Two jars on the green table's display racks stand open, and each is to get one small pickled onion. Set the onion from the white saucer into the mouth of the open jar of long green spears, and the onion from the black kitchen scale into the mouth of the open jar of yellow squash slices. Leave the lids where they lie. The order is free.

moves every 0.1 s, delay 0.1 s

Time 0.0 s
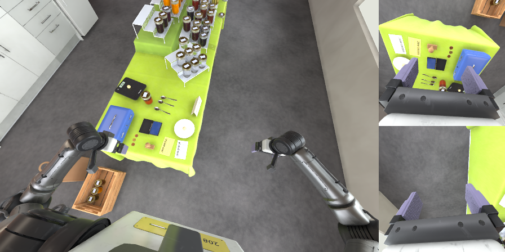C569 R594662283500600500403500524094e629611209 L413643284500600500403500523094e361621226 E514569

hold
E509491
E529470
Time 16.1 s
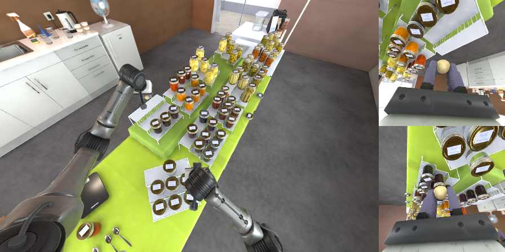C555 R506641292499591543400500498026e562643231 L441614386499590543400500497026e401614310 E527555

B573489514
B573488513
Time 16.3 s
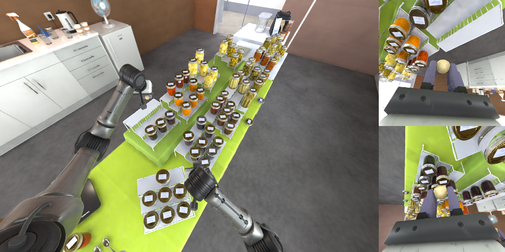C555 R506641292499590543400500498026e562643231 L441614386499590543400501498026e401614309 E527555

B572488513
B571488513
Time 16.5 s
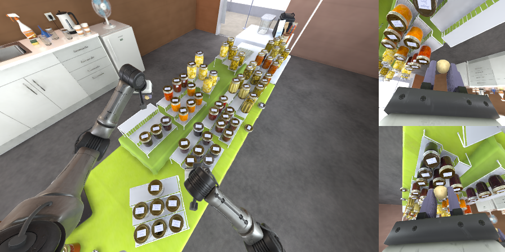C555 R506641292499591542400500498026e562643231 L441614386499590543400501497026e401614310 E527555

B569487513
B567486513
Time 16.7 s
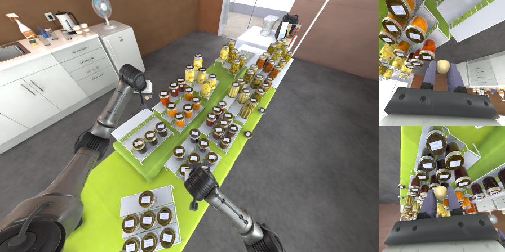C555 R506641292499590543400500498026e562643231 L442614386499590543400501497026e401614310 E527555

B565486512
B563487512
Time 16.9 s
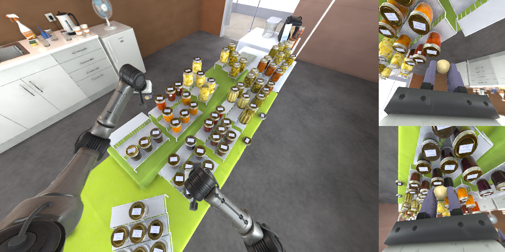C555 R506641292499591543400500498026e562643231 L441614386499590543400501497026e401614310 E527555

B560487511
B557486511
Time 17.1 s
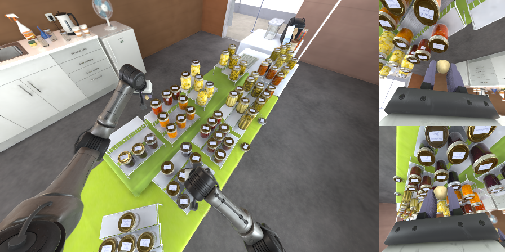C555 R507641292499590543400500498026e562643231 L442614386499590543400501497026e401614310 E527555

B555486510
R500500500 B552487510
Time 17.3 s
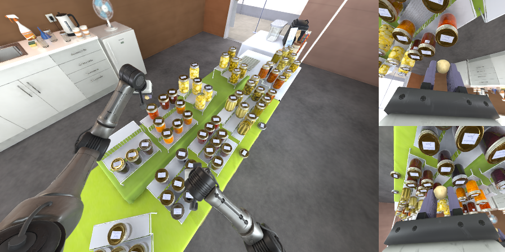C555 R506641292499590543400500498026e562643231 L441613386499590543400501497026e401614310 E527555

B548487509
B544487509
